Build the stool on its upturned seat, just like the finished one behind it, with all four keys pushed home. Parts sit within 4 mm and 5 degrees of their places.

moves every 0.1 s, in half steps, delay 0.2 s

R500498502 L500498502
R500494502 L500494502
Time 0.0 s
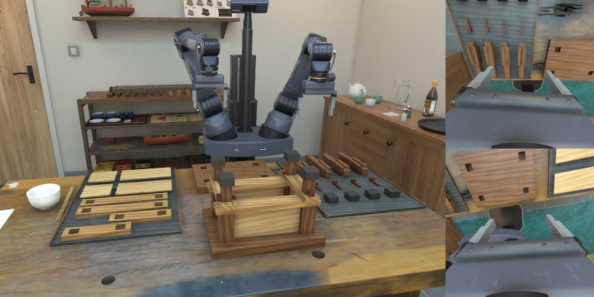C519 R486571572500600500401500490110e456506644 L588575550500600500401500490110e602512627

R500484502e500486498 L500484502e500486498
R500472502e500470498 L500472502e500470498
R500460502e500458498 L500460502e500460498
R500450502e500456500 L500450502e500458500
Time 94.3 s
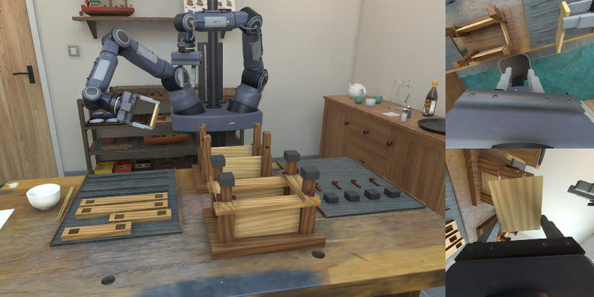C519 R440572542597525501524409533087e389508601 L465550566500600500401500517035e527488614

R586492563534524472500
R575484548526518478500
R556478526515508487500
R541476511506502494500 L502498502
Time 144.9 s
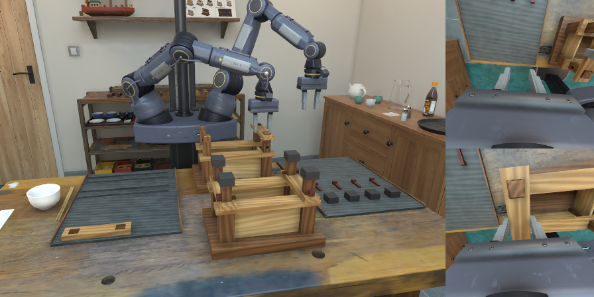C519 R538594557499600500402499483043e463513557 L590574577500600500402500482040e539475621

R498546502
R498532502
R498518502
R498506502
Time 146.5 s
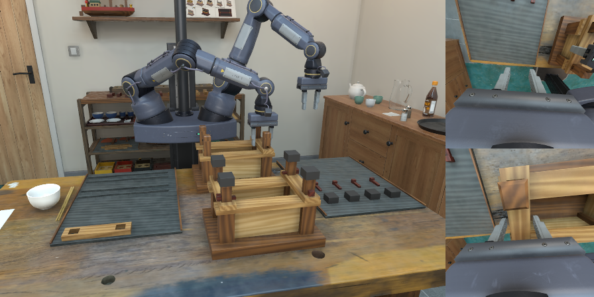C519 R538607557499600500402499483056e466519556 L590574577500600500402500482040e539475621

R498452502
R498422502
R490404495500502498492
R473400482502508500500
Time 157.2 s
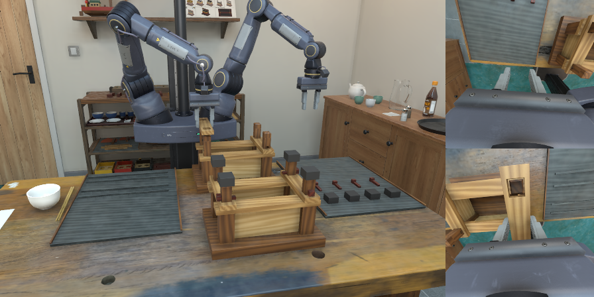C519 R482585547500600500402500482043e413489550 L589574577500600500402500482040e539475621

R498516502
hold
R498502502
hold
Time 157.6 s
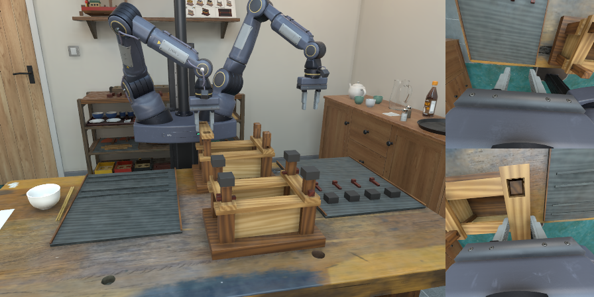C519 R482589547500600500402500482043e414489549 L590574577500600500402500482040e539475621

hold
R498516502
R498534502
R498550502
R498556502e524526478
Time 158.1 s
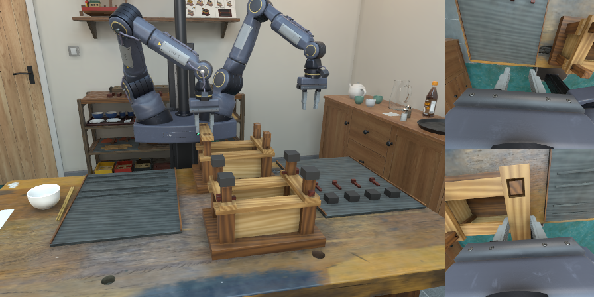C519 R482593547500600500402500482043e416491548 L589574577500600500402500482040e539475621

R498552502e522528478
R498544502
R498532502
R498520502
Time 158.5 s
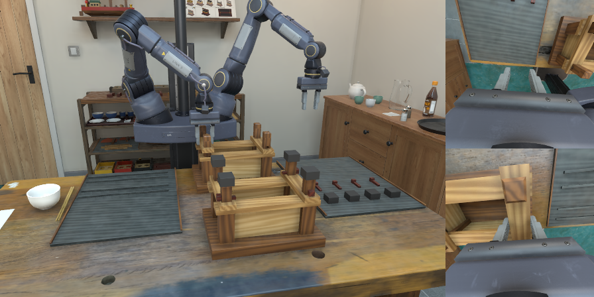C519 R482604547500600500402500482043e421496543 L590575577500600500402500482040e539475621

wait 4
R498500502500500500513
hold
hold
hold
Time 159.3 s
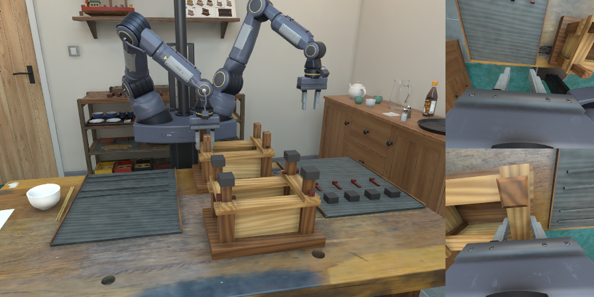C519 R482607547500600500402500482043e422497543 L589575577500600500402500482040e539475621

R498500500
hold
R498490502 L502502496500498500496
R498472502 L509506485502492498500
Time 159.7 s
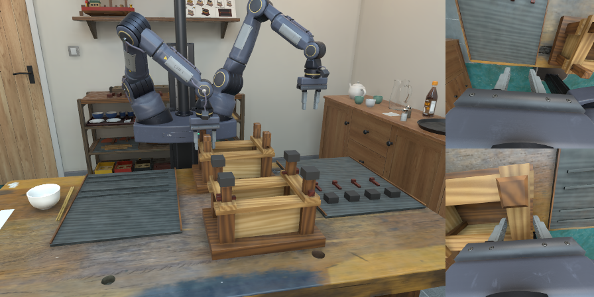C519 R482607547500600500402500482056e423497543 L590575577500600500402500482040e539475621

R498444502 L519516465504486496500
R498416502 L528528444504480496500
R488398497500500500484 L531548430502480498500
R469396492 L527574430498484500500
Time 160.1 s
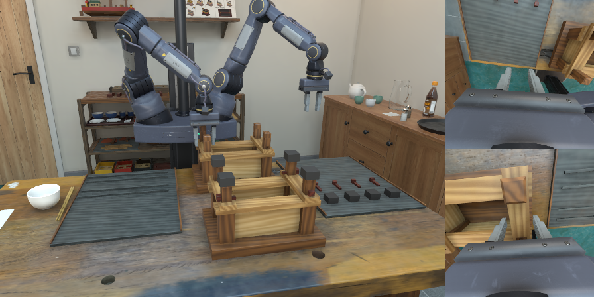C519 R482599547500600500402500482056e418492547 L593577571501600502403502475036e544478613

R439412482502498500500e417468534 L521592435496490500500
R406442469e403478531 L516600445496494500500
R384464462504498502500 L509596459496496500500
R381472461504496502500 L506582474
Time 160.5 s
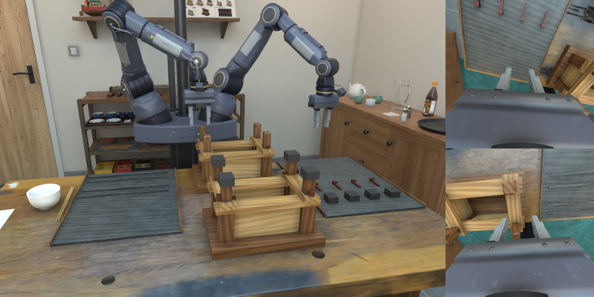C519 R475580545500600500402500481045e406486553 L599592558501600502406501465036e553486601

R380474465504496502500 L503564486498498500500
R378474467 L500550494
R376478469502498502500 L498530498
R375482475502498502500 L498510502498500500500
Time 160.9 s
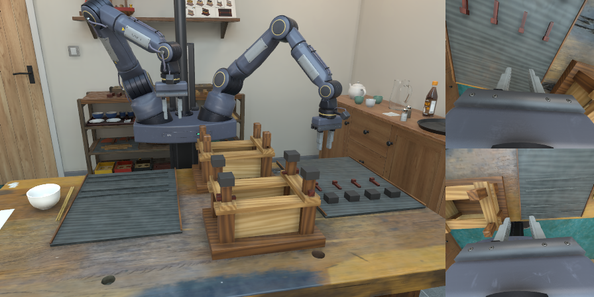C519 R447572536499600503402500479040e382480568 L600612551500600501407500463036e561498589

R375486481
R373490485
R372494491
R372498497
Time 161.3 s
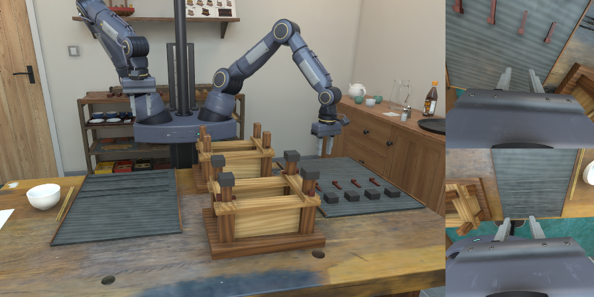C519 R420569530499600504402500478040e375476584 L600615551500600500407500463036e562499589

R369500503
R371502507500500502500
R375504511
R372506517498502500500
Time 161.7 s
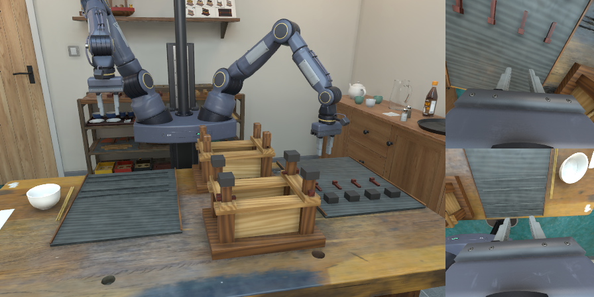C519 R392569529499600504402500478040e375474595 L600615551500600500407500463036e562499589

R372508523
R374510529496502500500
R377512531
R377512533498502502500
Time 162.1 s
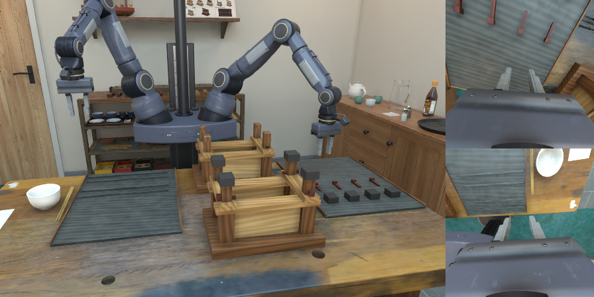C519 R364570533500600503402500480040e376473599 L600615551500600500407500463036e562499589

R383512534498504500500
R393510532496504500500
R416510528
R440508520
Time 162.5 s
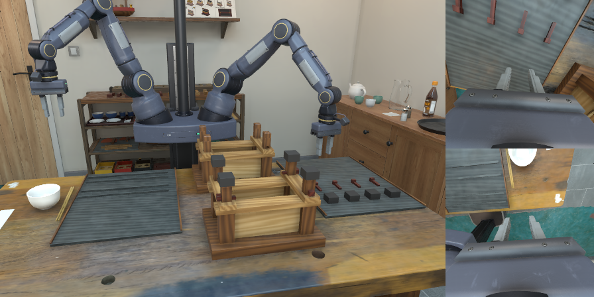C519 R341573539500600502402501482040e374474597 L600615551500600500407500463036e562499589

R467504512
R486500505
hold
hold
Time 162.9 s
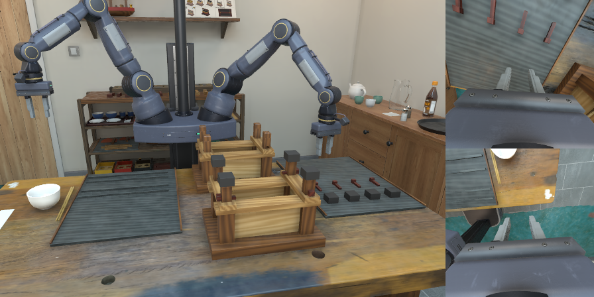C519 R327574544500600500402500483040e371476594 L600615551500600500407500463036e562499589

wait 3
R502500502
hold
R502500502
hold
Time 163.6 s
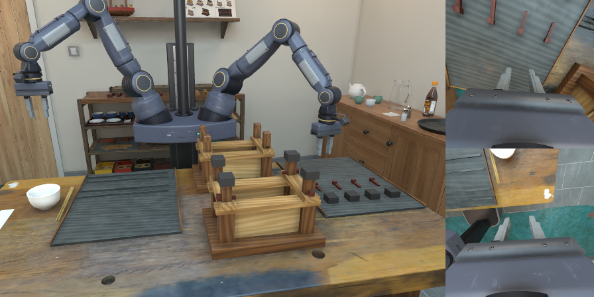C519 R327574543500600500402500483040e371476594 L600615551500600500407500463036e562499589

hold
hold
B499506497
B496517492
R504496504498502500500 B494530487
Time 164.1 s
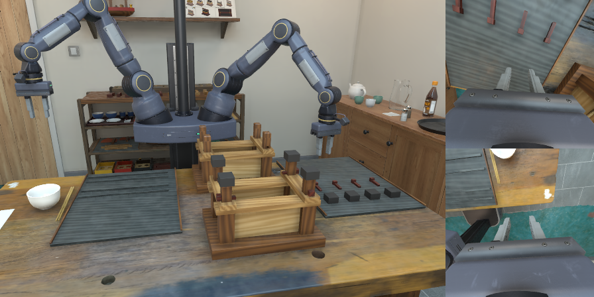C519 R328575544500600500402500483040e372476595 L600614551500600500407500463036e562499589

B492541483
B490550479
B489556475
B488560473
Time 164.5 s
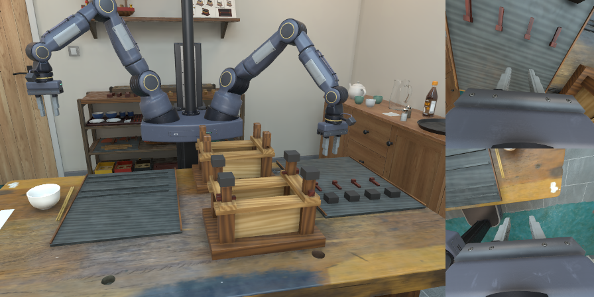C519 R336574552500600500401500487040e382475602 L608614550500600500406500466036e572499590

B488563473
B488563473
B489559475
B490552477
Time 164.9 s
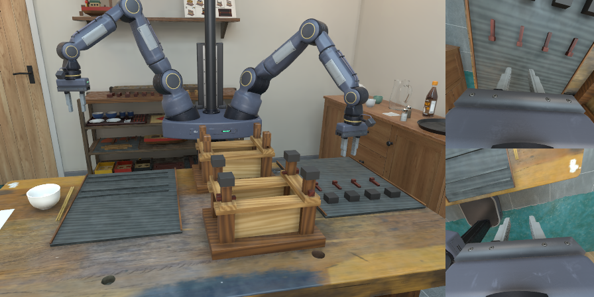C519 R355575571500600500400500495040e404476616 L626614547500600500404500474036e593499589

B491545480
B493534485
B495523490
B498510495
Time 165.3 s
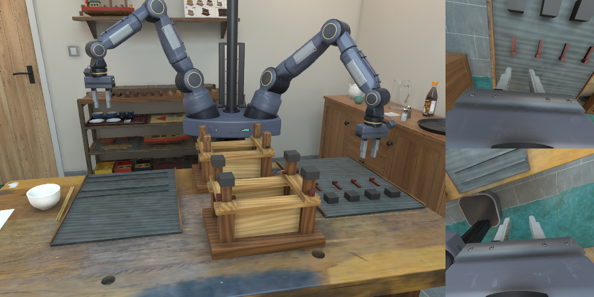C519 R374574586500600500400500502040e426476628 L643615543500600500402500481036e612499588

R494502501
hold
hold
hold
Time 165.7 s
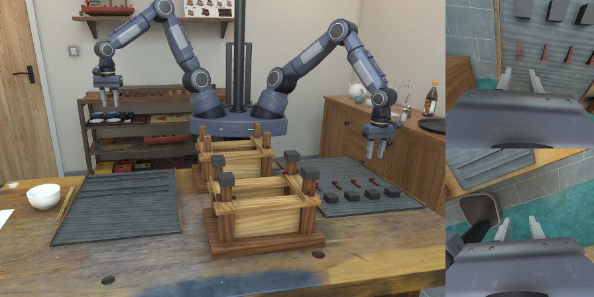C519 R378575590500600500400500504040e431476631 L647614541500600500402500482036e617499587

L502500502
hold
hold
L502510502
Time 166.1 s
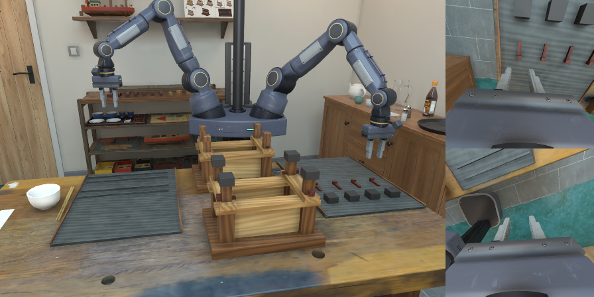C519 R378574590500600500400500504040e431476631 L647615541500600500402500482036e617499587

L504526501
L504540501
L503548504
L503544504
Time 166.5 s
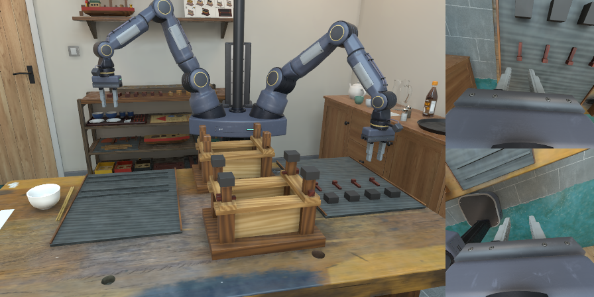C519 R378574590500600500400500504040e431476631 L647620541500600500402500482036e618503585

L500532502
L498516500
hold
L500498502
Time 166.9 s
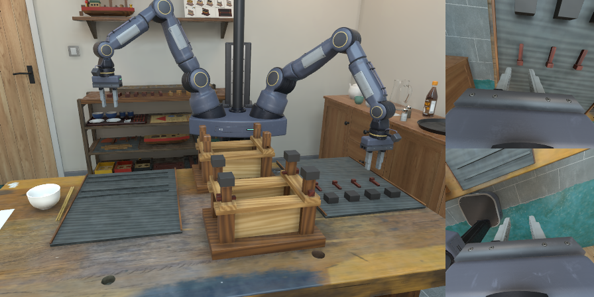C519 R378574590500600500400500504040e431476631 L648627541500600500402500482036e620507582

hold
L500500502
L500512502
L500526502
L500536502
L500538500
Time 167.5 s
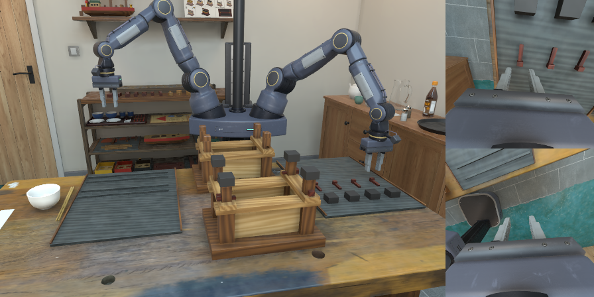C519 R378574590500600500400500504040e431476631 L648629542500600500402500482036e621508582

L500536502
L498528502
L500514502
L500502500
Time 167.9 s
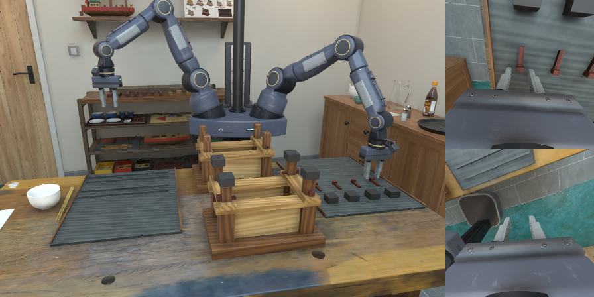C519 R378574590500600500400500504040e431476631 L648637542500600500402500482036e622514579

hold
L498498502500500500464
hold
hold
hold
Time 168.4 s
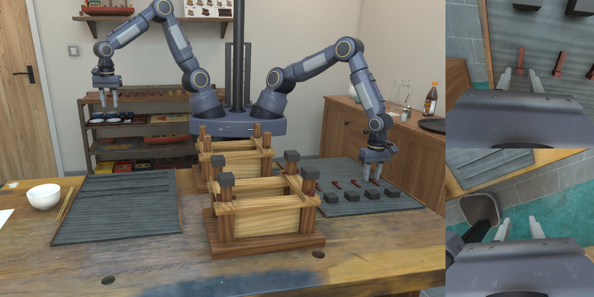C519 R378574590500600500400500504040e431476631 L648638541500600500402500482036e623515578

hold
hold
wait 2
L500482500
L498460500500502500500
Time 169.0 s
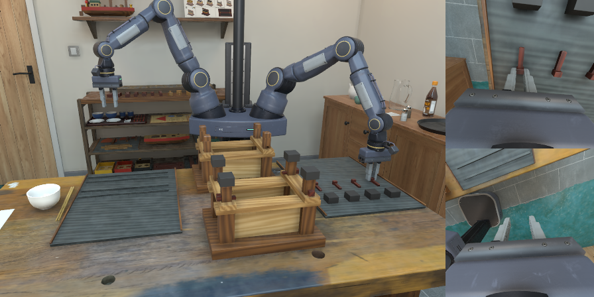C519 R378574590500600500400500504040e431476631 L648638542500600500402500482015e623515578

L488436498500508500500
L473424492500516498500
L446420477499532496500
L421424468499548496500
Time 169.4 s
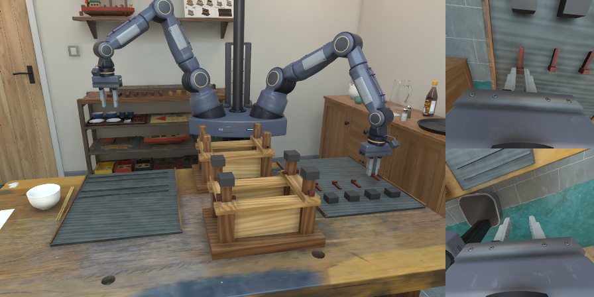C519 R378574590500600500400500504040e432476631 L646628541500600500401500486015e619506582

L406428462499558496500
L404432460499560496500
L404438462499562496500
L409448468499560496500
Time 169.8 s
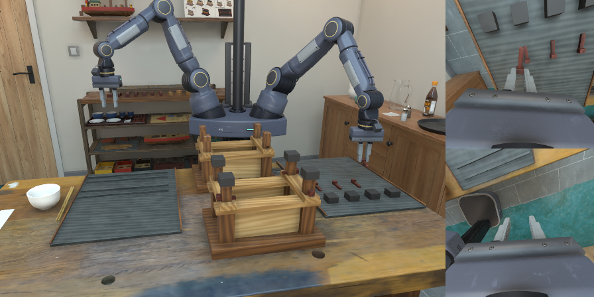C519 R378574590500600500400500504040e431476631 L631614534503600498402503518015e611497584

L411456469499564496500
L416466475500562498500
L422474476502560498500
L423480480502562498500
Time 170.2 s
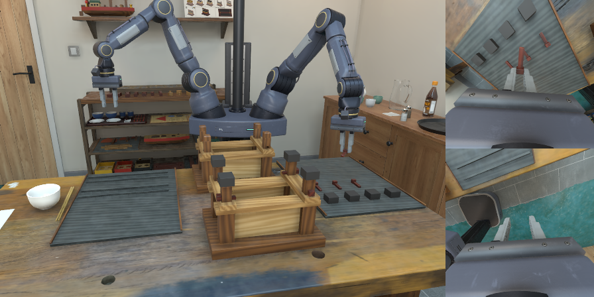C519 R378574590500600500400500504040e432476631 L609601526505600496425507565015e602489586

L425486484502564498500
L430492487502562498500
L430494487504564497500
L432492491504562497500
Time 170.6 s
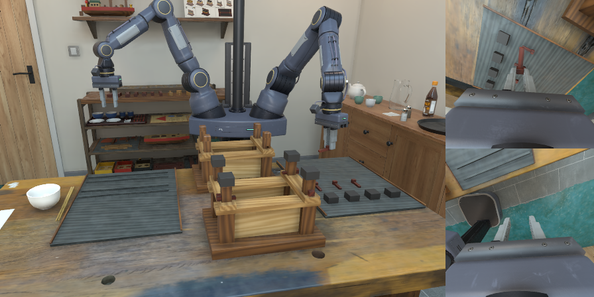C519 R378574590500600500400500504040e432476631 L592598521505600495463507593015e599489584

L434492493502564500500
L437492494502564500500
L439490496502564500500
L441490498502564500500
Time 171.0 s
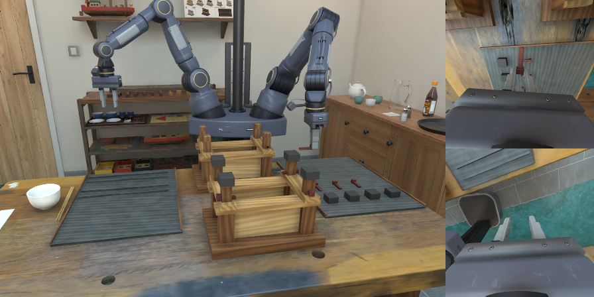C519 R378574590500600500400500504040e432476631 L577596519504600495510504599015e597491580

L444490501504562499500
L446490503504562499500
L448488503504562501500
L448488505504562501500
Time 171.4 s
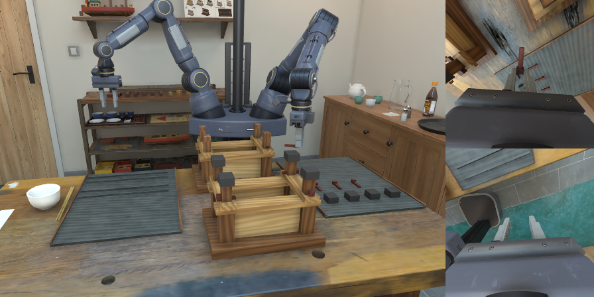C519 R378574590500600500400500504040e432476631 L564594518503600496555502583015e595493577

L448488505502564502500
L448490507502564502500
L453500508502558500500
L461512509502546500500
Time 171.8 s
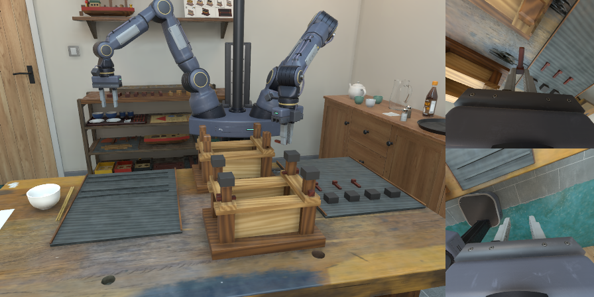C519 R378574590500600500400500504040e432476631 L552592519500600498588501548015e593495574

L473526512502532502500
L488536514502516502500
L496536513500506500500
L499526510
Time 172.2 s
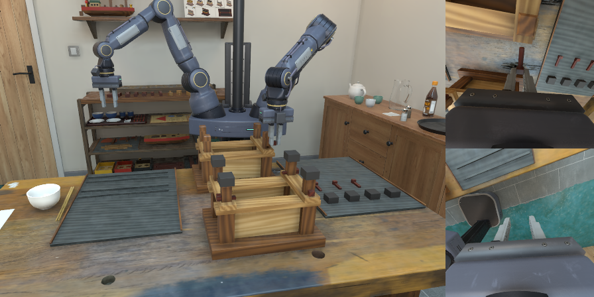C519 R378575590500600500400500504040e432476631 L545596521500600500598500520015e592498570

L501516506
L503510504500500500500
hold
L500500502
